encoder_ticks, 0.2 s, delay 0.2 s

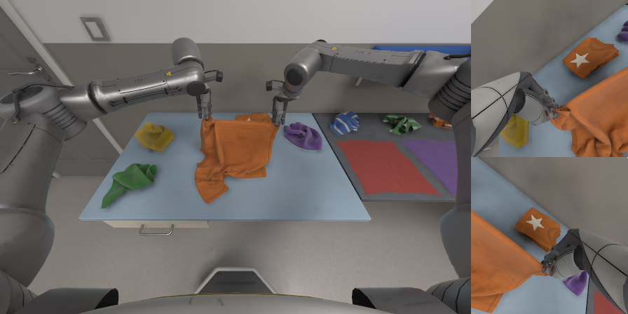R joints 88 57 -79 86 -99 70 -129, 675 -171 950, -22 0 -98, 98 0 -22, 0, tips 18 46 134, 26 55 136, 5 53 135, -11 51 131. L joints 78 48 -64 106 66 -87 72, 684 115 977, -20 0 -98, -98 0 20, 0, tips 17 -41 135, 27 -54 136, 9 -55 137, -11 -51 131. Torso joints 644. Base. Head 0 48. Camera 135 0 1340, 67 0 -75, 0 -100 0
3048,2697,1144,3029,919,2847,575,0,18,46,134,26,55,136,5,53,135,-11,51,131,2939,2596,1315,3250,2801,1057,2869,0,17,-41,135,27,-54,136,9,-55,137,-11,-51,131,644,0,0,2048,2047,2594

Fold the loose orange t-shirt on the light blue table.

3017,2661,1136,2961,888,2795,547,0,23,85,111,18,30,123,6,42,128,-11,51,132,2913,2555,1282,3162,2729,1127,2836,0,22,-84,111,18,-29,123,5,-39,128,-11,-51,131,646,0,0,2048,2048,2594
